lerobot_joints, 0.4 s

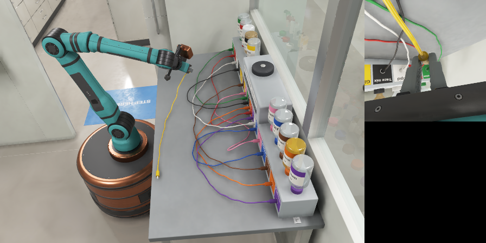R joints 3 -23 128 48 58 -80, 497 115 102, 40 61 -69, -83 55 1, 13. Camera 733 -1285 1031, -16 72 -68, 99 12 -11
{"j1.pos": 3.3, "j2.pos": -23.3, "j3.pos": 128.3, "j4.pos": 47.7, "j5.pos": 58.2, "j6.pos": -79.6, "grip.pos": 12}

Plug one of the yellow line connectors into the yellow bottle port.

{"j1.pos": -2.9, "j2.pos": -14.5, "j3.pos": 122.0, "j4.pos": 35.2, "j5.pos": 33.6, "j6.pos": -48.6, "grip.pos": 0}
